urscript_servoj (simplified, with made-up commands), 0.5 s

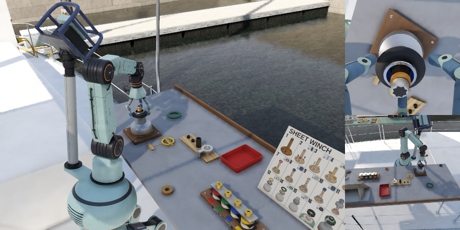R joints -20 -17 121 -5 65 43, 279 90 151, 1 -1 -100, 93 -36 1, 94, tips 0 -55 146, 47 27 146, -47 27 146. Torso joints 140. Base. Camera -743 -1010 941, 67 56 -49, 62 -78 -5
servoj([-0.3463, -0.3049, 2.1137, -0.0861, 1.1354, 0.7473])
rq_move(87)
set_thumb([0.000, -0.055, 0.146])
set_index([0.047, 0.027, 0.146])
set_middle([-0.047, 0.027, 0.146])
set_torso([0.140])
set_base([0.000, 0.000, 0.0000])

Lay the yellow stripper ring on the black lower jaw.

servoj([-0.0141, -0.2884, 2.0974, 0.0316, 1.1576, 0.3726])
rq_move(84)
set_thumb([0.000, -0.056, 0.146])
set_index([0.048, 0.028, 0.146])
set_middle([-0.048, 0.028, 0.146])
